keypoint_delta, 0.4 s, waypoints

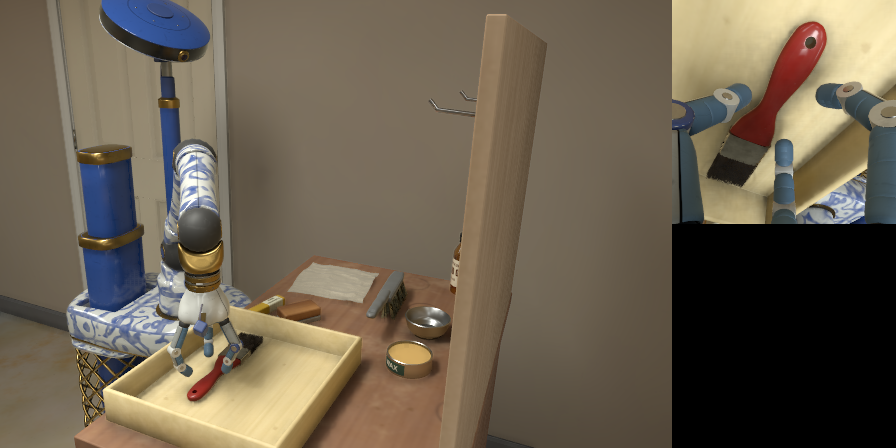R -216 537 830, 1 100 0, -94 1 34, 59, tips 0 -38 146, 32 19 146, -32 19 146. Camera 584, 1 31 95, 100 -3 0

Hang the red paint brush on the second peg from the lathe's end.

R496508504496500502504500499t500500500i500500501m500500501
